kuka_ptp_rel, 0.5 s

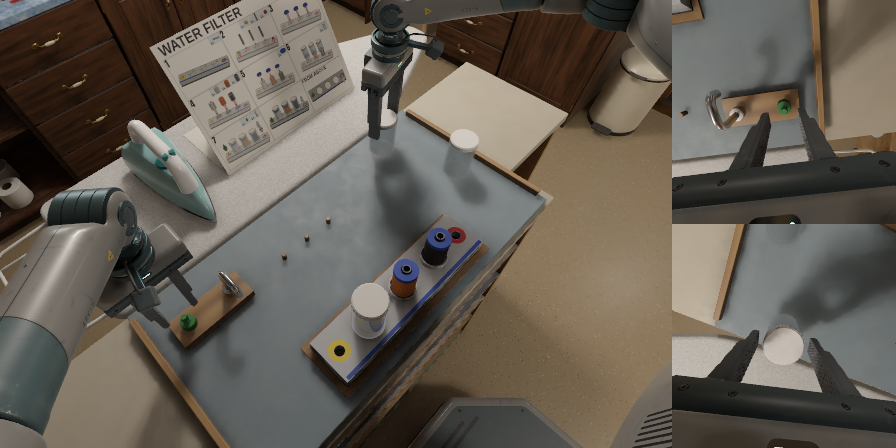R joints 98 31 -109 71 -79 78 -157, 738 -261 96, 0 0 -100, -24 97 0, 76. L joints 102 40 -112 84 -80 76 -139, 688 304 101, 0 0 -100, 0 100 0, 43. Torso joints 744. Base. Camera 303 285 738, 41 -37 -83, -70 -71 -3

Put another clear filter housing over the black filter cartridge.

R: PTP_REL {A1 -0.16, A2 -0.03, A3 0.01, A4 -0.13, A5 -0.06, A6 -0.05, A7 -0.07}
